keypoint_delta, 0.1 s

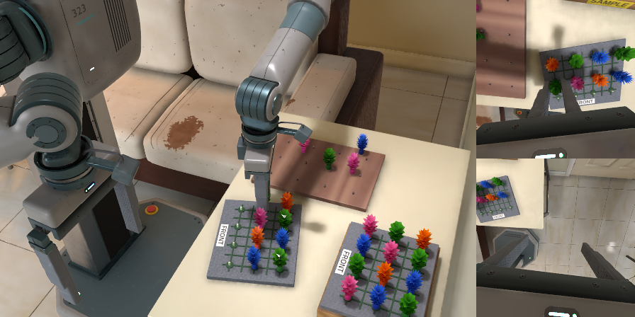R -234 595 474, 0 100 0, -49 0 -87, 128. L -2 816 787, 0 100 0, -16 0 -99, 26. Base. Camera 867, -5 66 75, 100 7 0

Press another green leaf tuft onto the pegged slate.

R500500500 L500508500504500526496500475 B500500500
